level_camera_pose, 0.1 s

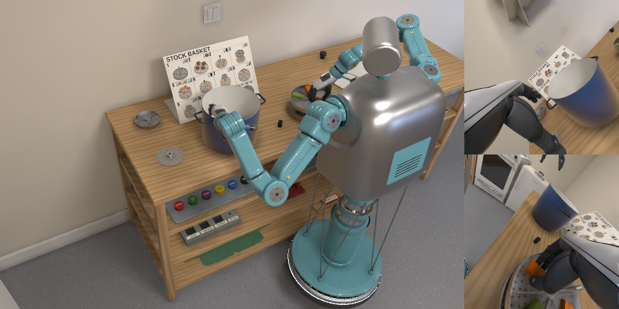R 421 1182 1541, 0 100 0, -98 0 -19, 21, tips 16 27 124, 21 63 125, 4 64 126. L -15 1036 1190, -11 94 32, 32 34 -88, 96, tips 15 12 123, 21 -106 124, 4 -106 125. Base. Camera 2128, 2 70 71, 100 -3 0
R605796635500600500402500481021t500500500i500500500m500500500 L496759547489594532532534412096t500500500i500500500m500500500 B500500500

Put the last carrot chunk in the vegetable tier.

R605796635500600500402500482007t501511497i500493498m501496498
